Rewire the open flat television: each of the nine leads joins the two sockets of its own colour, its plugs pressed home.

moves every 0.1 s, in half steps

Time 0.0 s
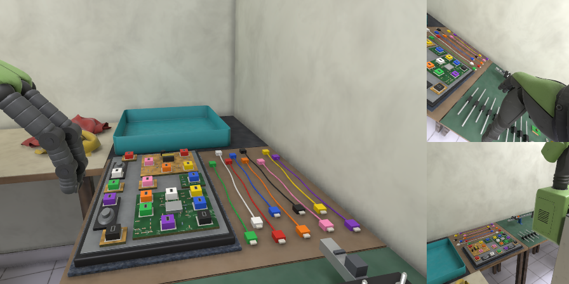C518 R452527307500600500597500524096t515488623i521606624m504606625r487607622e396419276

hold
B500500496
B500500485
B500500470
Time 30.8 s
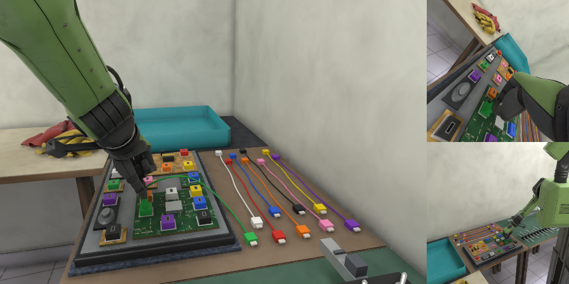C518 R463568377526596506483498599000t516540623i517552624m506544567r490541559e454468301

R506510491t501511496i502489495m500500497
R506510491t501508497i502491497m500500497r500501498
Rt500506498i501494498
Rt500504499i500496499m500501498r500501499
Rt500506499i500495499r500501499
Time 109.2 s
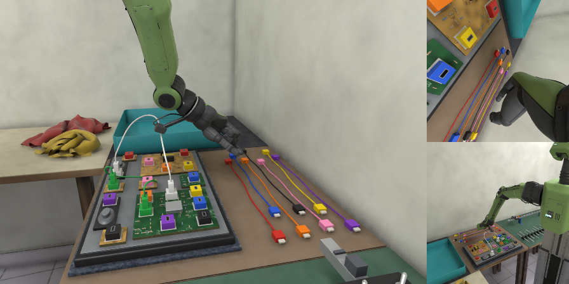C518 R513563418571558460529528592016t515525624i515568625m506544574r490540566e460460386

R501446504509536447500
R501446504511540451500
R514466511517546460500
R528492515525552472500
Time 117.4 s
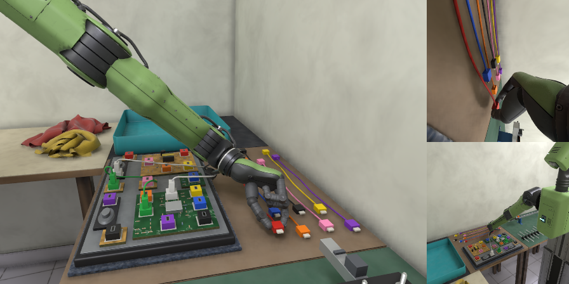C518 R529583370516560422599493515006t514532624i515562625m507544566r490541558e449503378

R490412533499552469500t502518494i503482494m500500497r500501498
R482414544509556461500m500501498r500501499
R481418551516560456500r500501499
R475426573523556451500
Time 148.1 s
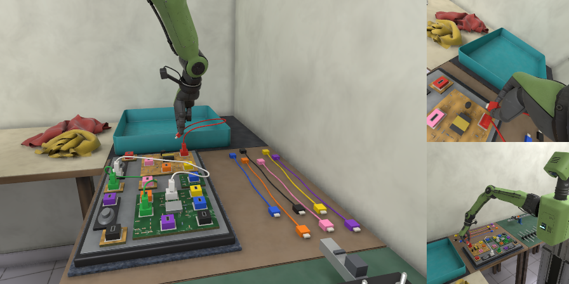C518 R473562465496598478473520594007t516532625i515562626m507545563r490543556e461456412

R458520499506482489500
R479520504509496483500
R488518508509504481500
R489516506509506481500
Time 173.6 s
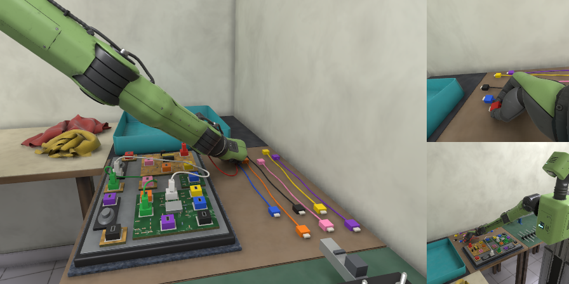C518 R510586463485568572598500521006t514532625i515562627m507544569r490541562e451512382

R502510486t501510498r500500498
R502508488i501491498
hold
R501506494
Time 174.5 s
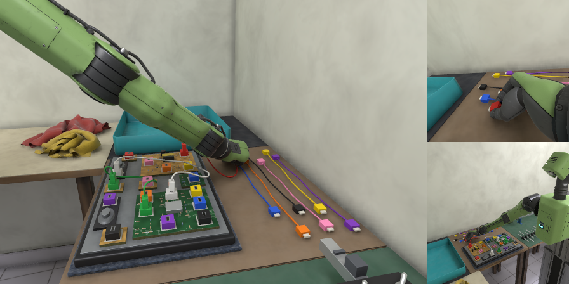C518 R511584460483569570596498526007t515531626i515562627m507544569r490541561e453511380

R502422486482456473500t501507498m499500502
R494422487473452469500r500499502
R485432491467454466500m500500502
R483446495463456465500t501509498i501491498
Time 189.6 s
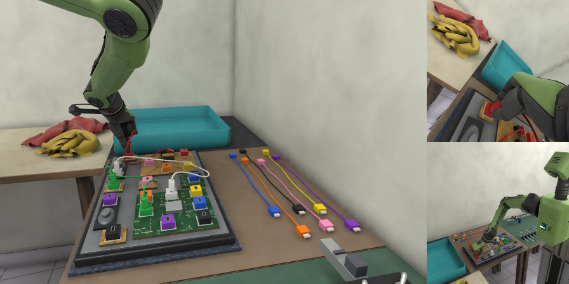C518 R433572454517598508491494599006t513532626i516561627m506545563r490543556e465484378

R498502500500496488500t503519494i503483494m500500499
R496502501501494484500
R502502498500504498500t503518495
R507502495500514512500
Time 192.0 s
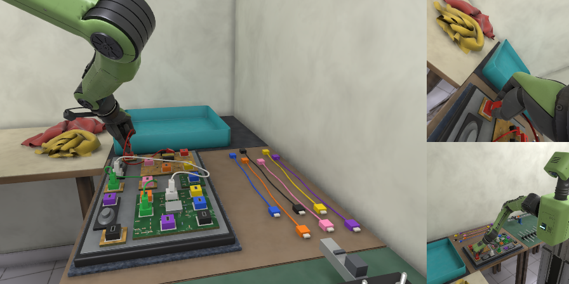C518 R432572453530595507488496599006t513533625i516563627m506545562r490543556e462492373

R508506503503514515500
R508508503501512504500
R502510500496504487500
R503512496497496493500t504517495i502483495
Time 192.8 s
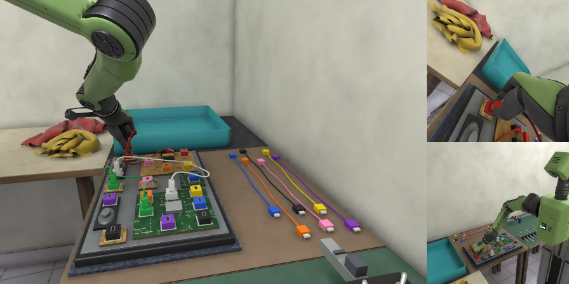C518 R433573453527596508490495599005t512534625i516563627m506545562r490543556e462491373

R504512499
Rt504515496i502483495
Rt504514496i502484495
hold
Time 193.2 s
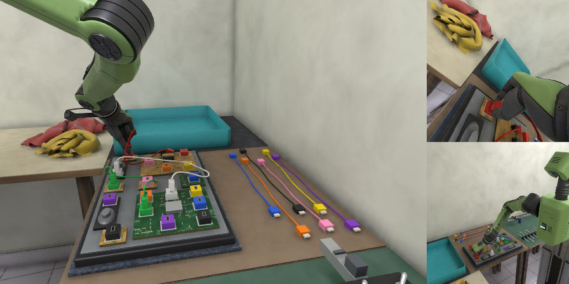C518 R433573453527596508490495599005t512534625i516563627m506545562r490543556e462493373

hold
hold
R505510497498500498500t505516495i502482494
R503508494497496485500t504517495
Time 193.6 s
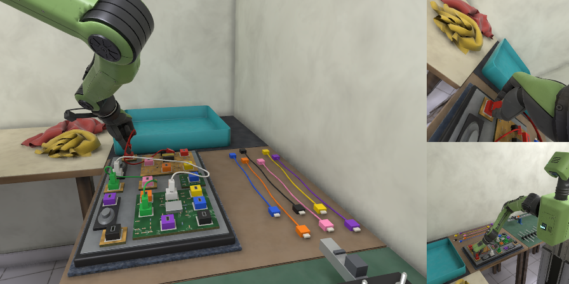C518 R433573453527596508490495599005t512533625i516562627m506545562r490543556e462493372

R501508494494494479500i502481494
R504508499499504496500t504519494i503478493
R508508503504516513500t504520493
R508510501501514504500
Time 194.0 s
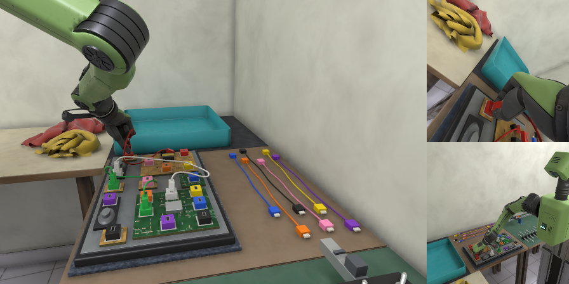C518 R433573453530595506494495600005t511533625i515562627m506545562r490543556e460497371

R506512499494504489500t505520494i503480493
R507514495497496495500
R512514492501492508500t505518495i503481494
R513514494499496504500i503481494
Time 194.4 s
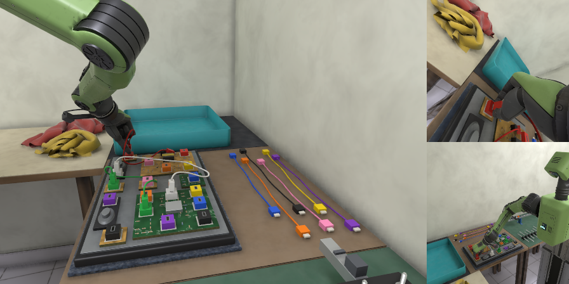C518 R433573453530595507490496599005t511534625i515563627m506545562r490543556e460496371

R511514496497500495500
R507514497t505517495
hold
hold
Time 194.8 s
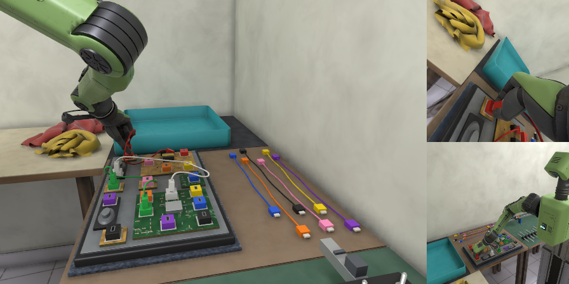C518 R433573453532594507490496599005t511534625i515563627m506545562r490543556e459498370

Rt505516495i503481494
hold
hold
hold
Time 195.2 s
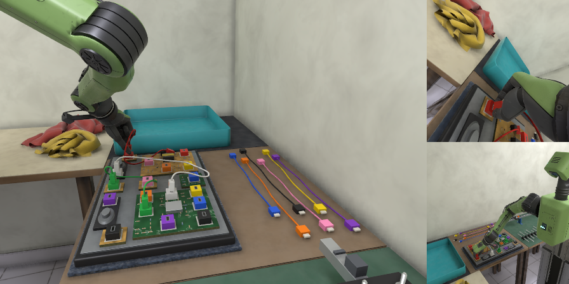C518 R433573453532594507490496599005t511534625i515563627m506545562r490543556e459498370

R505506497t505518495i503479493
R502502498500500500500t504514496i503484495
R502502498t501505499i501494499
Rt500499500i500501500
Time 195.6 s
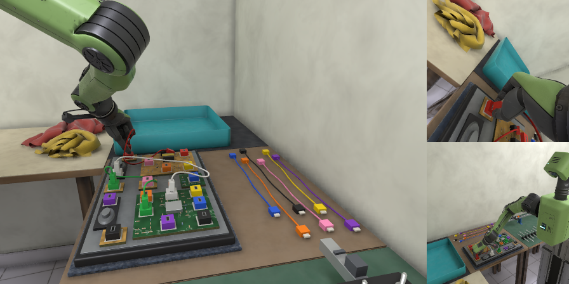C518 R433573453532595507490496599006t511533625i515563627m506545562r490543556e459497371

Rt499498500i499503500
Rt500497500i499503500
Rt500496499i499503499
Rt502496500i500503499m500499505r500498504
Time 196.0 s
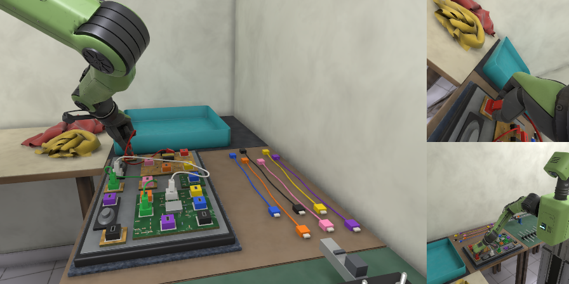C518 R433574453532595506490497599011t511529625i515567627m506545562r490543556e459497370

Rt503497500i500501499m500499504r500499505
Rt503499500i500499499m500499508r500499505
Rm500500505r500499506
Rt501501500i500498500m500500504r500499505
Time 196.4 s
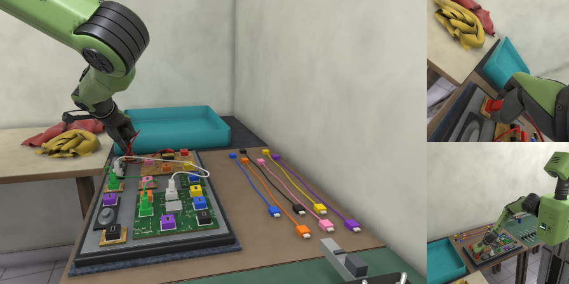C518 R433573453532594506490497599012t514528625i515567626m507544570r490540563e459497370

R502494502502498502500t501500500m500500502
R504490503501494504500m500500502
R506490503501492508500t501500500m500500502r500500501
R508490501500494512500m500500502
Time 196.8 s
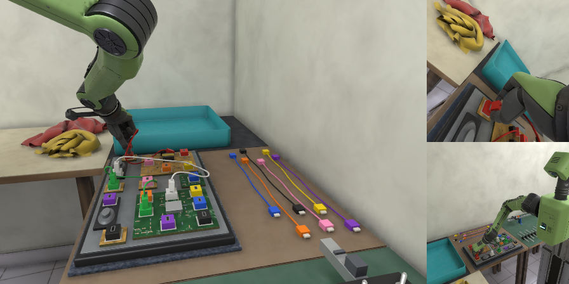C518 R434572454527596508486495599012t515528625i515566626m507544572r490540566e463491374

R504492501497494516500m499500502
R498494500495494517500
R496496499496496511500
hold
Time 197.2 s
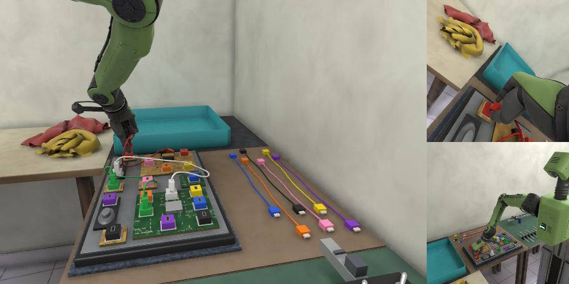C518 R433571454518598506483497599012t515528625i515566626m506543574r490540566e467478383

hold
Rt500505500i501493500
Rt500506500
Rt500506499
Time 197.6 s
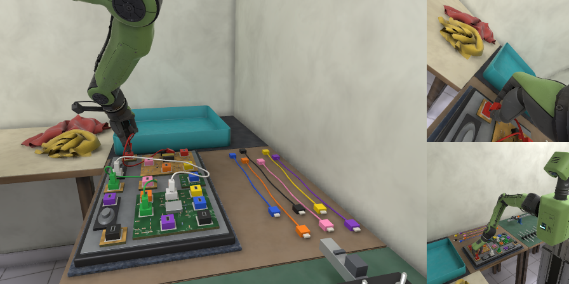C518 R433571454518598506483497599009t515530625i515563627m506544574r490540566e467477383

Rt501508498i501492497r500500499
Rt501514495i502485494m501500497r500500497
Rt502519493i503479492
Rt502519493i503481493m500500497r500500497
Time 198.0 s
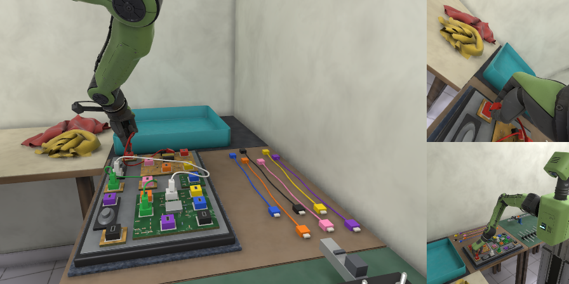C518 R433571454518598506483497599006t514531624i515562626m507544571r490540563e467478383

Rt503519494i503481493m500500497r500500497
Rm500500497
Rm500500497r500500497
hold
Rm500500497r500501497
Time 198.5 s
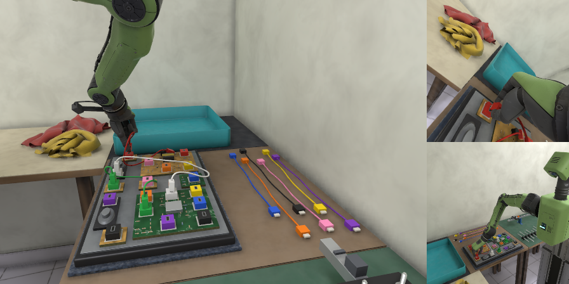C518 R433571454518598506483497599006t514531624i515562626m507544568r490540559e467478383

hold
R500502498
Rm500500497r500501498
R500500500
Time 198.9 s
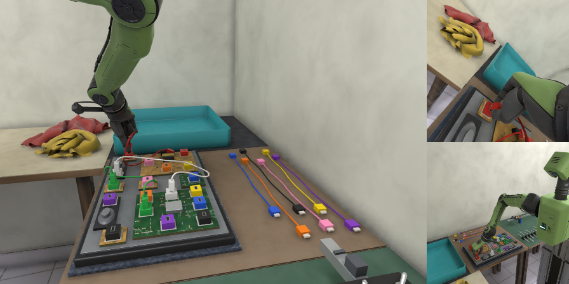C518 R433571453518598506483497599006t514531624i515562626m507544564r490542557e467478382

R500494500498500500500
R500490502498502498500
R500482502497502495500
R498478500495504493500
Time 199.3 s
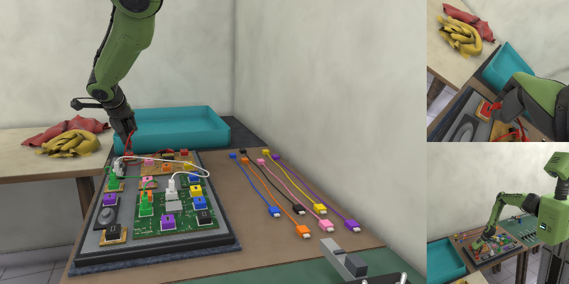C518 R433568454520598504484499599006t514531624i515562626m507544563r490542556e467474387

R498478500495504493500
R498484500497502493500
hold
R500498498500500498500
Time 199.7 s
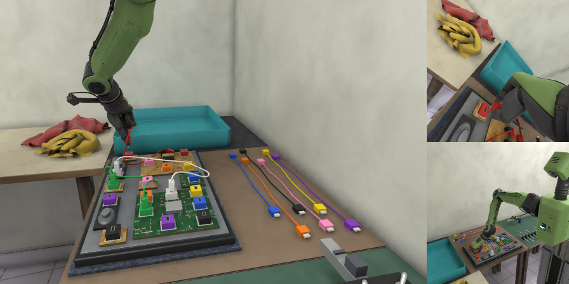C518 R433565454524597502486501599006t514531624i515562626m507544563r490542556e467467394

hold
R500500500
hold
hold
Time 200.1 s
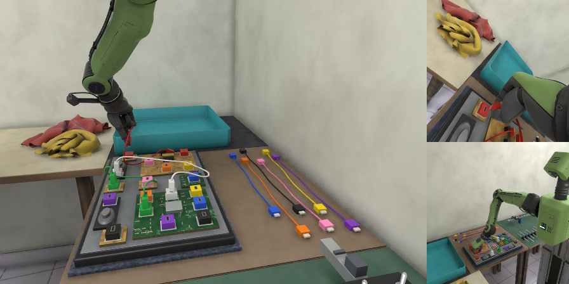C518 R433565454524597503486501599006t514531624i515562626m507544563r490542556e467467393

hold
R496508497503490496500
R495514495503480494500t504519494m500501499r500501500
R497516493502486498500
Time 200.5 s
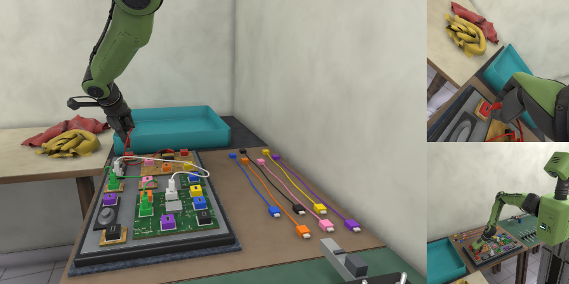C518 R433567453526596506478500597007t515531624i515562626m507545563r490543556e467472388

R499516496501494504500
R500514500501498506500
R502510500501498506500
R500508498e499506492
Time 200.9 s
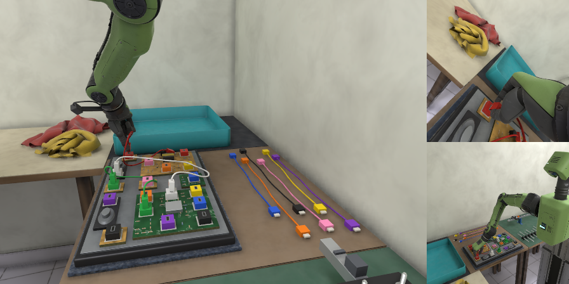C518 R433570453522597507476499597007t515531624i515562626m507545562r490543556e467476383

R500506498500500502500
R500504500
hold
R498502500500500502500
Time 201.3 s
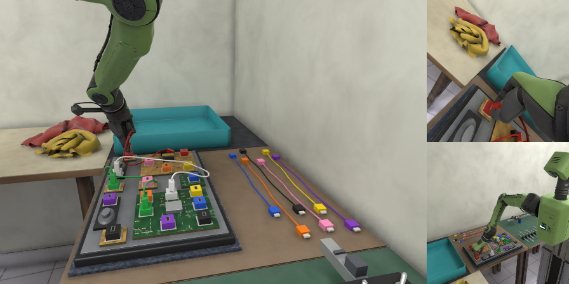C518 R433571453521597507476499597006t516532624i515562625m507545562r490543556e467477383

R496502499
R496504499501500504500
R496504501
R500502502
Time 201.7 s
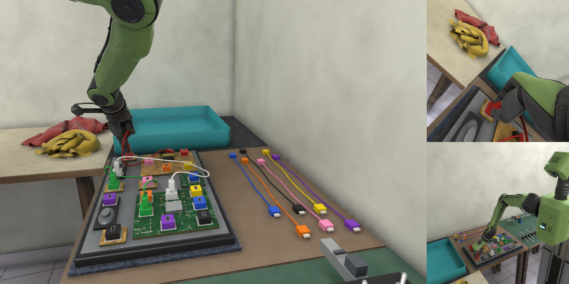C518 R432571453519598507476497597006t516532624i515562625m507545562r490543556e467478382

R503502505t501518494
R505502507
R505500507500500502500
R501502504
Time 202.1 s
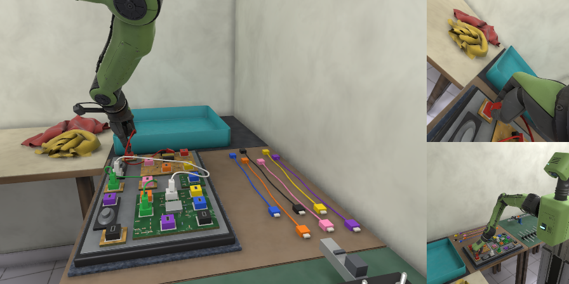C518 R433571454519598507476497597006t514532624i515561625m507545562r490543556e467477384

R500502502502498502500
R498502500
R498502500
hold
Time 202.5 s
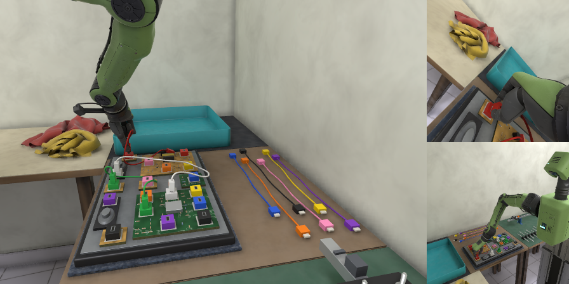C518 R432571453518598508475497597006t514532624i515561625m507545562r490543556e467478382

hold
R502502500
hold
R502502502
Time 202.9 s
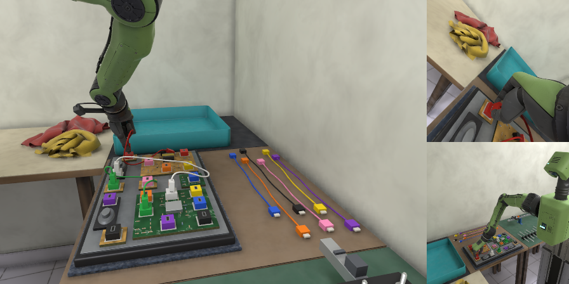C518 R432571453518598508475497597006t514532624i515561625m507545562r490543556e467478382

hold
hold
Rt503522492i504478491
Rt504529488i505471487
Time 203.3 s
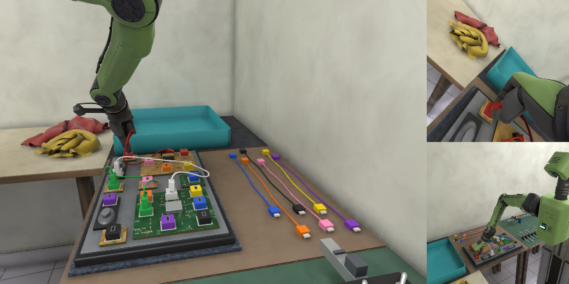C518 R432571453518598508475497597006t514532624i515561625m507545562r490543556e467478382

Rt505530488i506470486
R502502498498496498500
R501504496498494498500t505530487
R503504496498502502500
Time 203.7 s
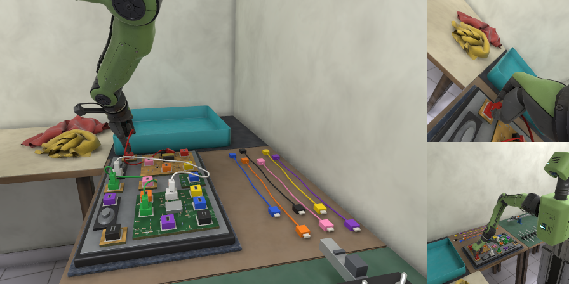C518 R432571453518598508473497596005t514533624i515561625m507545562r490543556e467477383

R505504497501514504500
R504504501505514495500
R502504502507506485500
R498506502505500481500
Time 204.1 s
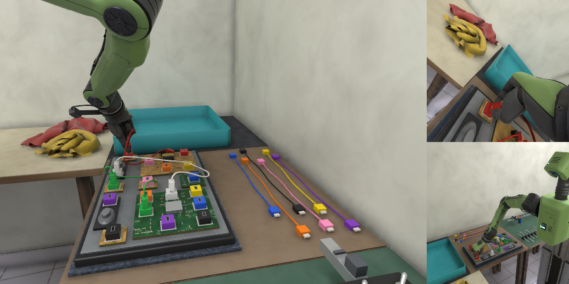C518 R432571453524597510479495598005t513533624i515561625m507545562r490543556e465483378

R495506503503500482500
R503504505501496496500
R511504506498490512500
R511504506494488521500
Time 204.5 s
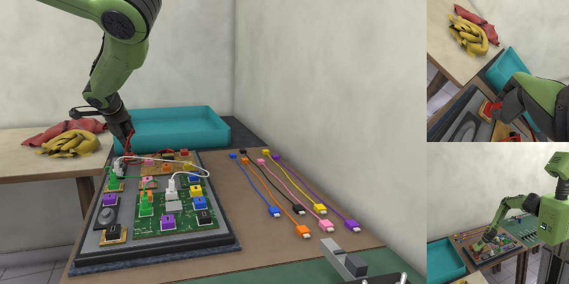C518 R432572454525596511476495597006t513532624i515560625m507545562r490543556e465485377

R508504501491490519500
R503506496496494497500
R497510491504498478500
R503508496503504494500
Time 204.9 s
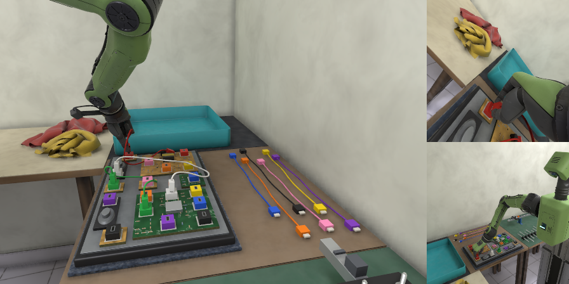C518 R432572453524596510471497596005t514533624i515561625m507545562r490543556e466482379

R511508504497508516500
R511508504498506512500
R506510499501504496500
R505510497501502492500
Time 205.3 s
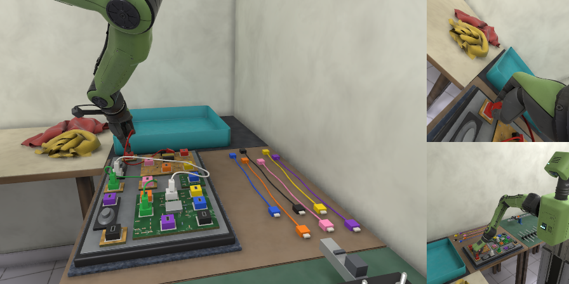C518 R432572453520598509475496597005t513533624i515561625m507545562r490543556e466481380

R507510497501500496500
R506510499
hold
Rt505531486i506468484
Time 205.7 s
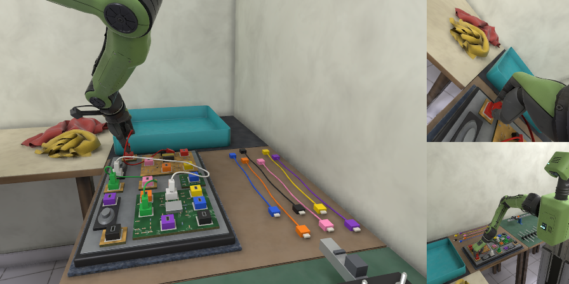C518 R432572453522597510475496597005t513533623i515561625m507545562r490543556e466482379

Rt506532486i507467483
R508508499500502498500t506533486
R505508497500504490500
R503508496500508486500i507466483
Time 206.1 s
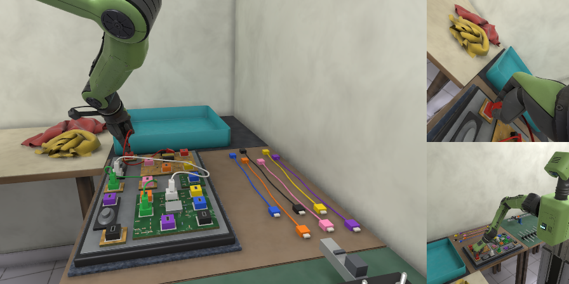C518 R432572453525596510476496597005t513533624i515561625m507545562r490543556e465484377

R506508499502514500500
R511508504501520516500
R510510500501514504500
R505512497498506486500
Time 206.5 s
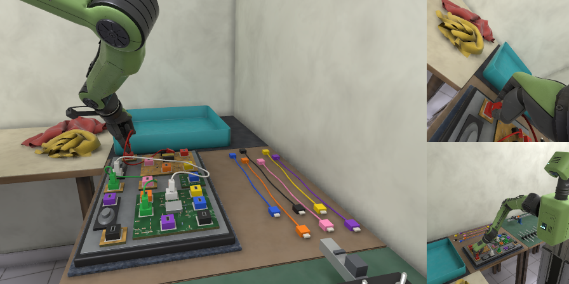C518 R432572453525596509486495599005t513533624i515561625m507545562r490543556e464488375

R507514497499498494500
R512512500498492510500
R512512500499492508500
R511514498498498498500
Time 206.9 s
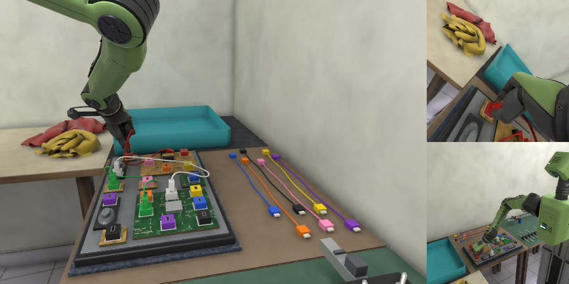C518 R432572453523597510482494598005t513532624i515561625m507545562r490543556e464486376

R509514497
hold
hold
hold
R506508499
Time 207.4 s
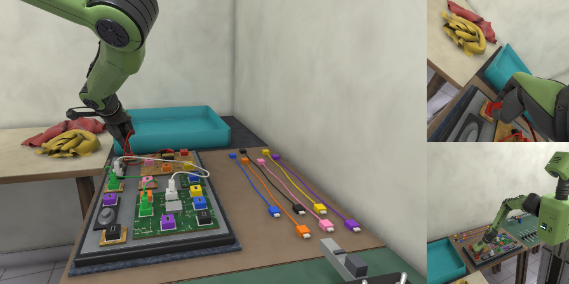C518 R432572453524597510482495598005t513532624i515561625m507545562r490543556e464488375

R502504500498502498500
R498502500498504487500
R494502501498508477500
R492500501497506483500
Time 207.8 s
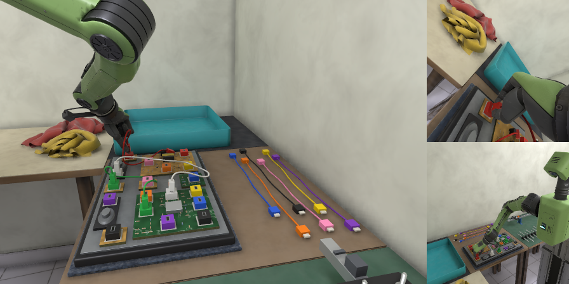C518 R432572453533594508485497599005t513532624i515561625m507545562r490543556e460495371

hold
hold
R502502498
R502504498
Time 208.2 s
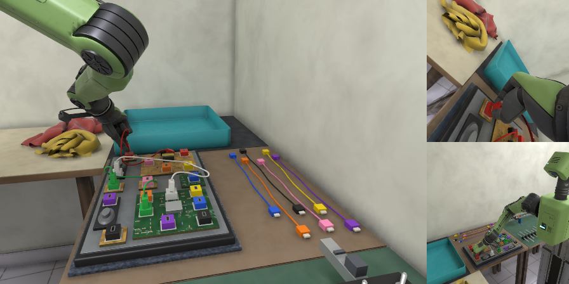C518 R431572453535593507486498599005t513533624i515561626m507545562r490543556e459498370

hold
R502506498
hold
hold
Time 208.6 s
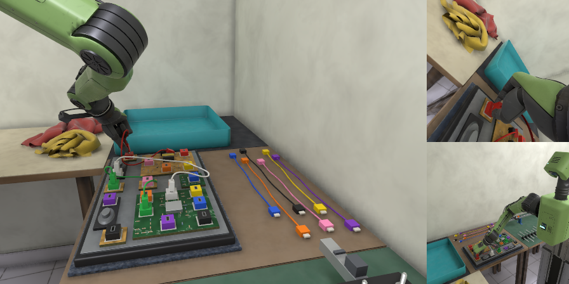C518 R431572453535593507485498599005t513533624i515561626m507545562r490543556e459498370

hold
hold
R504504501500496500500
R504504503500492500500t506532486i507467484
R506504501501502504500
